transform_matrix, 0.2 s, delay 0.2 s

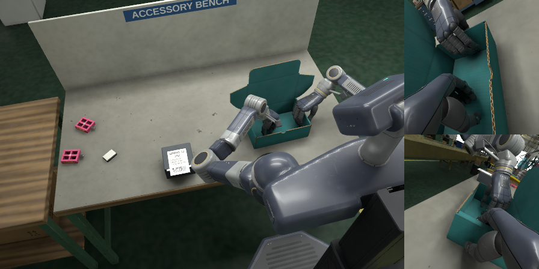R 493 -116 32, -29 17 -94, -6 98 19, 6, tips 14 38 123, 20 59 124, 5 59 124, -12 59 121, -28 58 109. L 502 44 20, -7 13 -99, -47 87 15, 24, tips 15 -27 124, 21 -66 125, 4 -67 125, -12 -67 121, -28 -69 109. Base. Camera -312 444 1172, 60 -8 -79, -22 -97 -6
right matrix: -0.955 -0.061 -0.291 0.493 -0.114 0.979 0.169 -0.116 0.275 0.194 -0.942 0.032; gripper: 0.006; thumb: 0.014 0.038 0.123; index: 0.020 0.059 0.124; middle: 0.005 0.059 0.124; ring: -0.012 0.059 0.121; little: -0.028 0.058 0.109
left matrix: -0.877 -0.475 -0.071 0.502 -0.480 0.868 0.131 0.044 -0.001 0.149 -0.989 0.020; gripper: 0.024; thumb: 0.015 -0.027 0.124; index: 0.021 -0.066 0.125; middle: 0.004 -0.067 0.125; ring: -0.012 -0.067 0.121; little: -0.028 -0.069 0.109
base: 0.000 0.000 0.000

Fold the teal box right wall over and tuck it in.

right matrix: -0.955 -0.062 -0.292 0.494 -0.115 0.979 0.171 -0.116 0.275 0.196 -0.941 0.033; gripper: 0.000; thumb: 0.016 0.061 0.113; index: 0.020 0.041 0.117; middle: 0.005 0.053 0.121; ring: -0.012 0.057 0.121
left matrix: -0.877 -0.474 -0.083 0.501 -0.481 0.862 0.159 0.047 -0.004 0.180 -0.984 0.005; gripper: 0.035; index: 0.021 -0.089 0.127
